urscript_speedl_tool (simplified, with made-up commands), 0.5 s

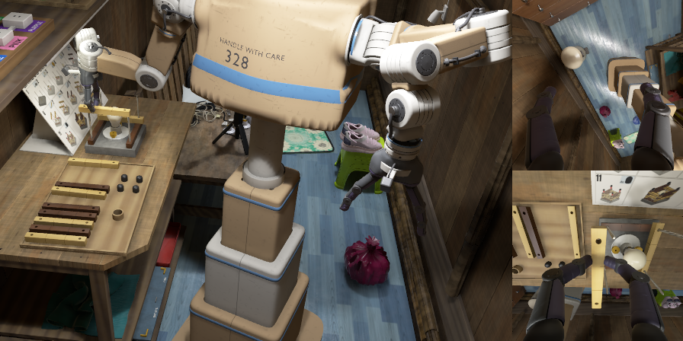R -477 914 1619, 2 100 0, 7 -1 100, 13, tips 0 -15 145, 0 15 146. L 289 646 794, 0 100 0, -91 0 41, 126, tips 0 75 146, 0 -74 147. Base. Camera 1113, 4 57 82, 100 -7 0

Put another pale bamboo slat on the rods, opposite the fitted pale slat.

right: speedl(in_tool([-0.003, 0.053, 0.013, 0.01, -0.02, 0.00]), a=5)
right: rq_move(255)
right: set_thumb([0.000, 0.000, 0.000])
right: set_index([0.000, 0.000, 0.000])
left: speedl(in_tool([0.000, 0.000, 0.000, 0.00, 0.00, 0.00]), a=5)
left: rq_move(0)
left: set_thumb([0.000, 0.000, 0.000])
left: set_index([0.000, 0.000, 0.000])
set_base([0.000, 0.000, 0.000])
